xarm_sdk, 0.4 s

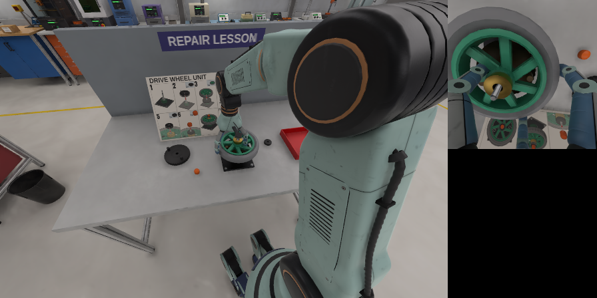R 435 -44 99, -1 0 -100, 62 78 -1, 121, tips 0 -69 148, 58 35 148, -59 35 148. Base. Camera 52 175 556, 59 -30 -75, -45 -89 0
arm.set_servo_cartesian([435.4, -43.7, 99.3, -179.6, -0.4, 141.6])
arm.set_gripper_position(724)
arm.move_thumb(0.0, -69.4, 148.1)
arm.move_index(58.2, 34.5, 147.8)
arm.move_middle(-58.6, 35.4, 147.7)
base.move(0.0, 0.0, 0.0)

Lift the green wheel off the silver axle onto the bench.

arm.set_servo_cartesian([435.1, -44.0, 163.5, -179.6, -0.3, 141.7])
arm.set_gripper_position(636)
arm.move_thumb(0.0, -42.0, 148.8)
arm.move_index(22.1, 13.1, 146.0)
arm.move_middle(-22.5, 11.1, 146.5)
